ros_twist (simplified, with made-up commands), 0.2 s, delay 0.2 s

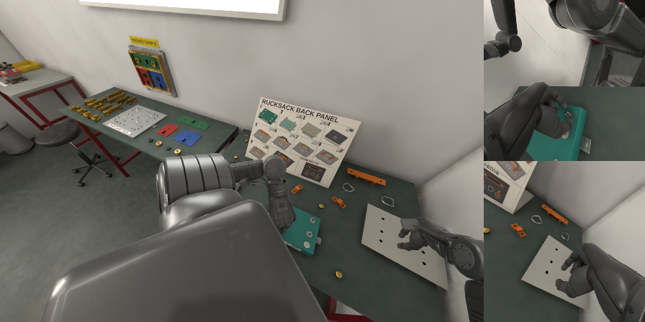R 520 22 958, 0 0 -100, 87 50 0, 10, tips 15 29 124, 15 65 125, 7 44 75, -10 40 66, -22 40 59. L 208 223 897, 0 -5 -100, 17 98 -5, 12, tips 15 -27 124, 15 -65 125, 6 -44 73, -10 -41 64, -22 -39 59. Base. Head 67 48. Camera 21 74 1474, 26 62 -74, 92 -39 0

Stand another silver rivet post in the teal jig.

right_twist: {linear: {x: 0.002, y: 0.000, z: -0.001}, angular: {x: 0.00, y: 0.00, z: 0.00}}
right_gripper: {position: 0.010}
right_thumb: {thumb_x: 0.000, thumb_y: 0.000, thumb_z: 0.000}
right_index: {index_x: 0.000, index_y: 0.000, index_z: 0.000}
right_middle: {middle_x: 0.000, middle_y: 0.000, middle_z: 0.000}
right_ring: {ring_x: 0.000, ring_y: 0.000, ring_z: 0.000}
right_little: {little_x: 0.000, little_y: 0.000, little_z: 0.000}
left_twist: {linear: {x: 0.016, y: 0.086, z: 0.066}, angular: {x: -0.03, y: -0.08, z: 0.26}}
left_gripper: {position: 0.014}
left_thumb: {thumb_x: 0.000, thumb_y: -0.025, thumb_z: 0.000}
left_index: {index_x: 0.000, index_y: 0.000, index_z: 0.000}
left_middle: {middle_x: 0.000, middle_y: 0.000, middle_z: 0.000}
left_ring: {ring_x: 0.000, ring_y: 0.000, ring_z: 0.000}
left_little: {little_x: 0.000, little_y: 0.000, little_z: 0.000}
cmd_vel: {linear: {x: 0.000, y: 0.000}, angular: {z: 0.00}}
head: {pan: 0.00, tilt: 0.00}
